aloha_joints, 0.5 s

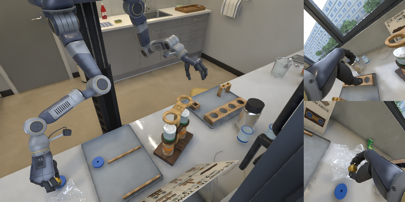R joints 10 34 78 77 -2 -63 -60, 381 -567 136, 0 -1 -100, 85 -53 0, 21, tips 15 28 124, 25 63 125, 6 64 125, -10 41 60, -21 41 54. L joints 69 19 -79 111 2 -53 19, 542 200 312, 42 -1 -91, -91 2 -42, 72, tips 15 -3 125, 24 -90 125, 6 -90 125, -10 -40 66, -22 -39 59. Torso joints 780. Base. Camera 872 -546 800, -51 58 -64, 76 65 -1
[1.209, 0.338, -1.378, 1.934, 0.044, -0.932, 0.332, 0.75, 0.015, -0.003, 0.125, 0.024, -0.090, 0.125, 0.006, -0.090, 0.125, -0.010, -0.040, 0.066, -0.022, -0.039, 0.059, 0.167, 0.600, 1.367, 1.339, -0.043, -1.105, -1.039, 0.21, 0.015, 0.028, 0.124, 0.025, 0.063, 0.125, 0.006, 0.064, 0.125, -0.010, 0.041, 0.060, -0.021, 0.041, 0.054, 0.780, 0.000, 0.000, 0.000]

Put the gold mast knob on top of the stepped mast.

[1.211, 0.337, -1.380, 1.934, 0.044, -0.930, 0.330, 0.76, 0.015, -0.002, 0.125, 0.024, -0.091, 0.125, 0.006, -0.090, 0.125, -0.010, -0.040, 0.066, -0.022, -0.039, 0.059, -0.264, 0.529, 1.374, 1.676, 0.009, -1.400, -0.995, 0.06, 0.017, 0.049, 0.117, 0.022, 0.052, 0.122, 0.006, 0.053, 0.120, -0.010, 0.042, 0.057, -0.022, 0.042, 0.051, 0.780, 0.000, 0.000, 0.000]
